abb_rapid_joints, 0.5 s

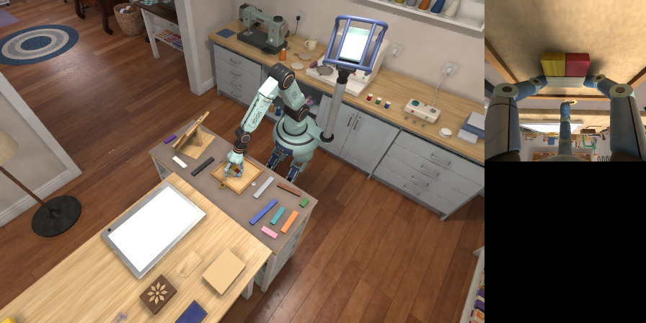R joints 9 15 118 23 12 -92, 499 -67 894, 43 -1 -90, 44 88 20, 57, tips 0 -39 146, 33 20 147, -28 16 146. Torso joints 210. Base. Camera 1129 563 2126, -47 -40 -79, -65 76 0
MoveAbsJ [9.0,15.4,117.8,23.3,12.3,-91.5], vmax, fine, tool0;
g_MoveTo 57.0;
Set_thumb [0.0,-38.5,146.3];
Set_index [32.9,20.1,146.5];
Set_middle [-28.1,16.2,145.5];
Set_torso [210.3];
Set_base [0.0,0.0,0.0];

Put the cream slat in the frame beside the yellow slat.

MoveAbsJ [9.0,15.0,118.0,22.8,12.7,-91.0], vmax, fine, tool0;
g_MoveTo 62.2;
Set_thumb [0.0,-41.7,146.5];
Set_index [35.7,22.3,146.8];
Set_middle [-31.1,17.7,145.5];
Set_base [-0.1,0.1,0.0];
